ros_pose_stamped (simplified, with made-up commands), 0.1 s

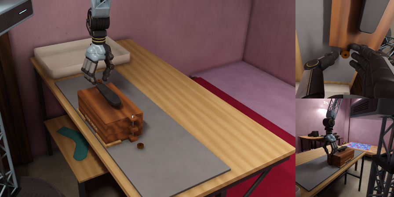R 393 340 151, -4 -4 -100, -64 -77 5, 38, tips 0 -31 176, 30 27 178, 0 30 178, -30 28 178. Camera 889 -1025 891, -16 85 -51, 98 20 2
pose: {position: {x: 0.3930, y: 0.3399, z: 0.1511}, orientation: {x: 0.940, y: -0.339, z: -0.011, w: 0.024}}
gripper: {position: 0.0379}
thumb: {thumb_x: 0.0000, thumb_y: -0.0308, thumb_z: 0.1762}
index: {index_x: 0.0303, index_y: 0.0271, index_z: 0.1778}
middle: {middle_x: 0.0000, middle_y: 0.0304, middle_z: 0.1783}
ring: {ring_x: -0.0303, ring_y: 0.0276, ring_z: 0.1782}

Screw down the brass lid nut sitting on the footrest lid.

pose: {position: {x: 0.3928, y: 0.3390, z: 0.1509}, orientation: {x: 0.955, y: -0.294, z: -0.010, w: 0.024}}
gripper: {position: 0.0364}
thumb: {thumb_x: 0.0000, thumb_y: -0.0305, thumb_z: 0.1761}
index: {index_x: 0.0303, index_y: 0.0273, index_z: 0.1779}
middle: {middle_x: 0.0000, middle_y: 0.0290, middle_z: 0.1780}
ring: {ring_x: -0.0303, ring_y: 0.0281, ring_z: 0.1781}
